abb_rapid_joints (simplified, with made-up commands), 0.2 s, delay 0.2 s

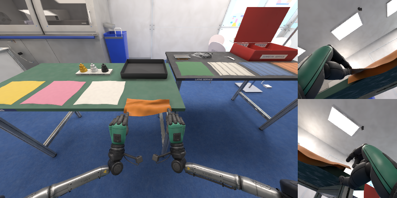R joints 41 41 -81 98 -99 -82 127, 524 -99 -3, 100 9 0, 0 1 100, 28, tips 15 17 124, 15 76 125, 6 43 74, -10 40 66, -22 40 58. L joints 32 42 -70 101 -105 -77 128, 515 109 5, 99 -10 0, 1 0 -100, 0, tips 12 -42 125, 17 -50 125, 6 -45 62, -10 -43 56, -22 -42 51. Torso joints 165. Base. Head 0 28. Camera 191 0 394, 75 0 -66, 0 -100 0
T_ROB_R: MoveAbsJ [41.4,40.8,-81.2,98.0,-98.8,-82.4,126.7], v10, fine, tool0;
T_ROB_R: g_MoveTo 27.8;
T_ROB_R: Set_thumb [15.1,17.1,124.4];
T_ROB_R: Set_index [15.4,76.3,125.5];
T_ROB_R: Set_middle [6.5,43.5,73.7];
T_ROB_R: Set_ring [-9.9,40.3,65.7];
T_ROB_R: Set_little [-21.7,39.6,58.2];
T_ROB_L: MoveAbsJ [32.2,42.2,-70.4,101.4,-104.8,-76.8,128.1], v10, fine, tool0;
T_ROB_L: g_MoveTo 0.0;
T_ROB_L: Set_thumb [11.9,-42.1,125.0];
T_ROB_L: Set_index [16.9,-50.0,125.2];
T_ROB_L: Set_middle [6.4,-45.1,62.4];
T_ROB_L: Set_ring [-10.2,-43.0,56.1];
T_ROB_L: Set_little [-21.7,-41.7,50.7];
Set_torso [165.2];
Set_base [0.0,0.0,0.0];
Set_head [0.0,28.1];

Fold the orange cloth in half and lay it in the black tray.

T_ROB_R: MoveAbsJ [43.0,40.4,-82.1,97.0,-97.7,-82.5,127.1], v40, fine, tool0;
T_ROB_R: g_MoveTo 19.9;
T_ROB_R: Set_thumb [15.1,23.5,124.4];
T_ROB_R: Set_index [15.4,70.2,125.5];
T_ROB_R: Set_middle [6.5,43.8,73.0];
T_ROB_R: Set_ring [-10.0,40.3,64.9];
T_ROB_R: Set_little [-20.7,38.6,59.3];
T_ROB_L: Set_thumb [18.1,-73.5,110.2];
T_ROB_L: Set_index [22.8,-20.9,108.8];
T_ROB_L: Set_middle [6.5,-44.8,62.6];
T_ROB_L: Set_ring [-10.4,-42.9,55.8];
T_ROB_L: Set_little [-21.3,-41.7,50.6];
